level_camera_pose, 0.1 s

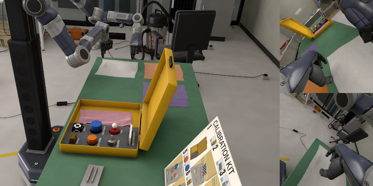R -196 675 1651, 0 100 2, 8 -2 100, 29, tips 15 16 124, 15 77 125, 7 44 74, -10 40 66, -22 39 59. L -8 674 1635, 0 100 -3, 8 3 100, 29, tips 15 -16 124, 15 -77 125, 6 -43 74, -10 -40 66, -22 -39 59. Base. Camera 771, 3 50 87, 100 -6 0
R451669663500600502508498600029t500500500i500500500m500500500r500500500l500500500 L498668659500600497508503600029t500500500i500500500m500500500r500500500l500500500 B500500500

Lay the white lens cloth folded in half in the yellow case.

R451673663500600502508498600030i500499500l501501499 L498672659500600497508503600029i500501500l501500499
